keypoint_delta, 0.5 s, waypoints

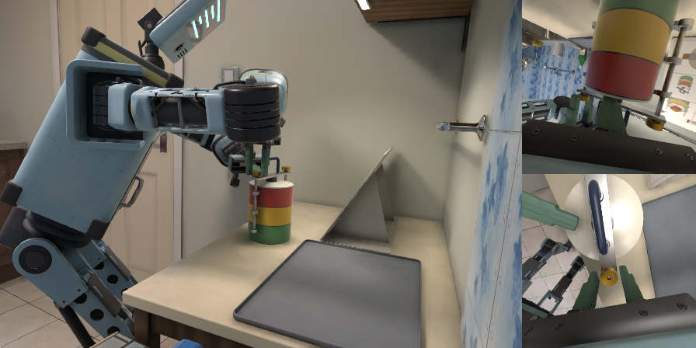R -5 142 925, -1 100 0, 87 0 -49, 34. L 4 169 1021, 43 23 -87, 90 0 44, 0. Base. Camera 346, 1 16 99, 100 -4 0

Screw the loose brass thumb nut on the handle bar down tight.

R502501500521499499475499502 L501506500500506501500505501 B500500500
